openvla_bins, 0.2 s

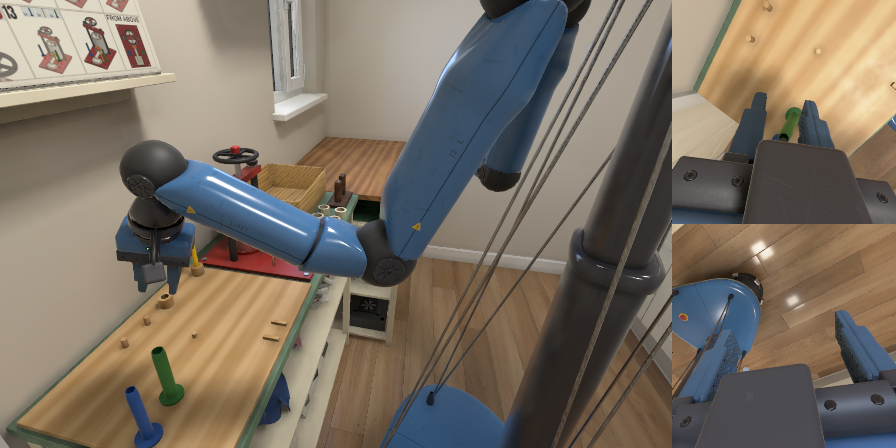R 352 -160 1201, -1 89 47, 53 -39 75, 94. L -290 96 565, -30 72 62, 95 14 29, 34. Base. Camera 557, 1 -88 -47

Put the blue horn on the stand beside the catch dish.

128 128 128 128 128 128 255 129 161 99 132 128 106 93 128 128 128
